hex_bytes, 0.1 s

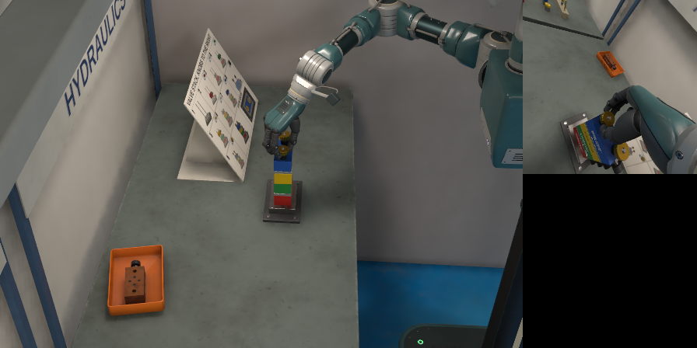R 43 1125 1463, 0 100 0, -84 0 -55, 24, tips 15 27 124, 24 66 126, 6 65 125, -10 40 66, -21 39 59. Base. Camera 1334, -1 64 77, 100 1 0

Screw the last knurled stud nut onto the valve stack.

8058017FA800804838F168198837A37EF7B47D77FD7B47D1800800800800800800800800800
